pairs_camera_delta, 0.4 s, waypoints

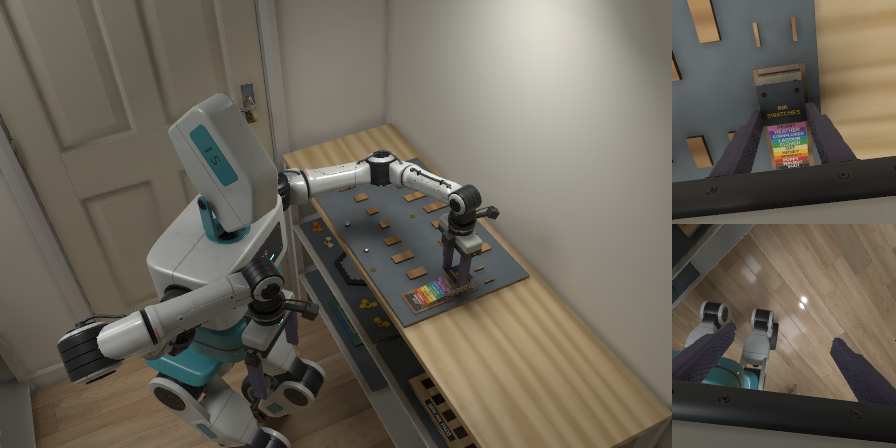R -119 286 1259, 4 73 68, -39 63 -67, 128. L 317 132 1668, 3 73 68, 42 61 -67, 57. Base. Camera 1308, -3 -73 -68

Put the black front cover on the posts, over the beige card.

L: position x=+7 y=+5 z=+7 rotation rx=+0.1 ry=+0.3 rz=-0.2 grip=-6 | base forward=+0 left=+0 turn_left=+0.0
